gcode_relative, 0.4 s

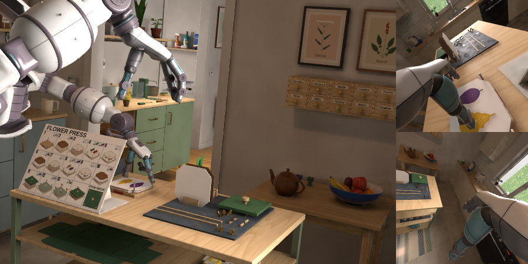R 393 -514 532, 1 -1 -100, 100 0 1, 119, tips 21 -14 152, 30 130 154, 6 130 155. L 584 325 66, 0 0 -100, -71 71 0, 84, tips 21 13 152, 21 -128 153, 9 -54 92. Base. Camera 69 -1783 687, 34 92 -18, 94 -33 8

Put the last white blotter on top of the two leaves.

T2 G91 G1 X19.1 Y-23.3 Z51.9 A-0.8 B-1.1 C15.1 S60.5
T2 M100 (thumb) 0.2 -14.2 0.2
T2 M100 (index) 0.0 13.0 0.4
